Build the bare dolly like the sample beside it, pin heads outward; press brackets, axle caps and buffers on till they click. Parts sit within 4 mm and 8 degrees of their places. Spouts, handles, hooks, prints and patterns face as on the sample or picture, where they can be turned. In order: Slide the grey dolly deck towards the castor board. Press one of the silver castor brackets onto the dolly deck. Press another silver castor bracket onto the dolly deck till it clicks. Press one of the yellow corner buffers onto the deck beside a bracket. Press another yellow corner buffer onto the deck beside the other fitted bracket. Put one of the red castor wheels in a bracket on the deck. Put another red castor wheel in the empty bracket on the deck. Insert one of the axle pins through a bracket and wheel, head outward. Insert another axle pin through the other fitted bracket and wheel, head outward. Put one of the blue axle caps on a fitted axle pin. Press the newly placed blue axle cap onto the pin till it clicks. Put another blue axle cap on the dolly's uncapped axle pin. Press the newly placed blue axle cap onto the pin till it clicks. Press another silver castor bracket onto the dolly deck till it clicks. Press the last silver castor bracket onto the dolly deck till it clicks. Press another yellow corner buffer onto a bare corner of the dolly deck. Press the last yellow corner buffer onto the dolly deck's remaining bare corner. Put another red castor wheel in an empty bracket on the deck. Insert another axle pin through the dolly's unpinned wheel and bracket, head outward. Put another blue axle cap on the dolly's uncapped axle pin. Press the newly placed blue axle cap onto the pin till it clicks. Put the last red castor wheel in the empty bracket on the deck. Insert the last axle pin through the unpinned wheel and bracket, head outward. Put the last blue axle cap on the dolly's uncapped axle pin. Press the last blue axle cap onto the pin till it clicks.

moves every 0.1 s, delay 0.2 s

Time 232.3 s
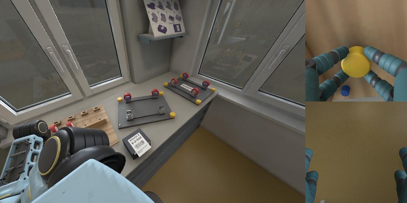C541 R580674189500600500557499582111t519434631i519566631m481566631r481434631e594561141 L381639309496599511528512405018t519517629i519483630m481483630r481518630e418598236 E544541

L552486540500513500500
L553489541500513500500
L553491541500513499500
L553494541500514499500
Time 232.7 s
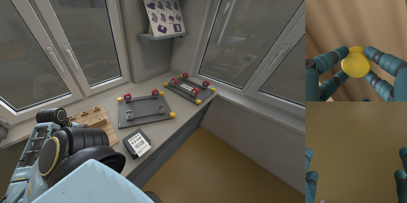C541 R580674189500600500557499582111t519434631i519566631m481566631r481434631e594561141 L398633322497599511515511402018t519517630i519483630m481483630r481517630e414600243 E544541

L554496541500514499500e486500544
L554499541501514499500e484494546
L553501540501513499500e488493547
L548504537501512499500
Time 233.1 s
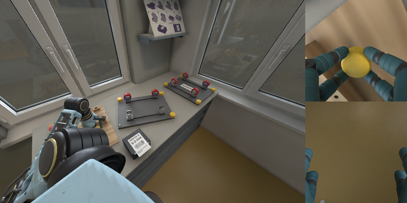C541 R580674189500600500557499582111t519434631i519566631m481566631r481434631e594561141 L417631336499599511498511401018t519517630i519483630m481483630r481517630e409601257 E544541

L542506532501510499500
L531507524501508499500
L520506516501505499500
L510504508
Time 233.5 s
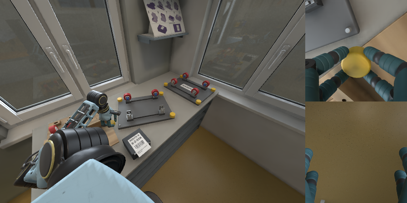C541 R580674188500600500557500582111t519434631i519566631m481566631r481434631e594561141 L435633350501599511483511402018t519517630i519483630m481483630r481517630e406600275 E544541

Lt499485494i500526488m500526487r500473487
hold
hold
L505501499
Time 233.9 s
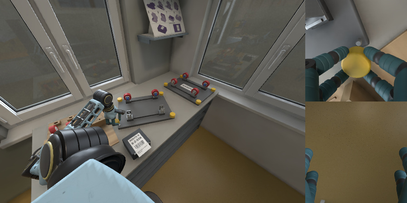C541 R580674188500600500557500582111t519434631i519566631m481566631r481434631e594561141 L437634352502599512481512402018t519517630i519483630m481483630r481517630e407600278 E544541

L510503498501501499500
L513505497
L512507497
L508509498500500499500
L503511499
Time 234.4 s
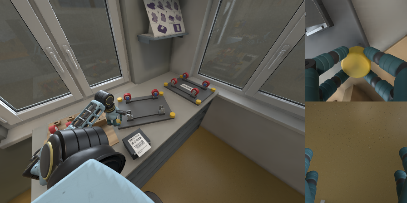C541 R580674188500600500557500582111t519434631i519566631m481566631r481434631e594561141 L440635351503599512481513403018t519517630i519483630m481483630r481517630e407601278 E544541

L500514500
L499515500
L500516500
L500515500
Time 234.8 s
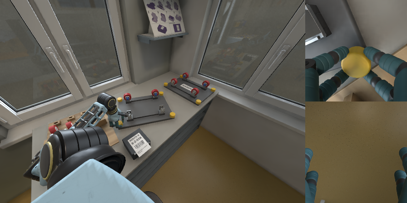C541 R580674188500600500557500582111t519434631i519566631m481566631r481434631e594561141 L442639351503599512481513403018t519517630i519483630m481483630r481517630e408601277 E544541

L500515500
L500517501i500527487m500527487r500473487
L500517501t500484493i500527486m500528486r500472486
Li500528486
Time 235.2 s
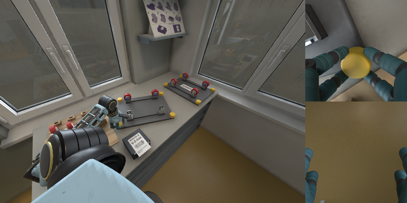C541 R580674189500600501557499582111t519434631i519566631m481566631r481434631e593561142 L442642352503599513481514403018t519517629i519483630m481483630r481517630e408602277 E544541

Lt500484493i500529485m500529485r500471485
L500514502t499483493i500531484m500531484r500470485
L500508501i500532483m500532483r500469484
L500503501
L500499501t499482492r500469483
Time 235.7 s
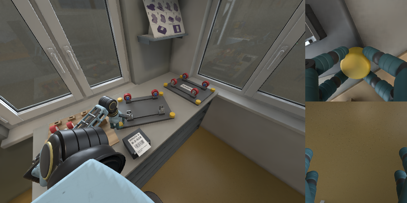C541 R580675190500600501557499582111t519434631i519566631m481566631r481434631e593561143 L442643352503599514481514403017t519516629i519483630m481483630r481516629e408602278 E544541

L500497501
L500497500
L500497500
Lt499482492i500530484m500530484r500469483
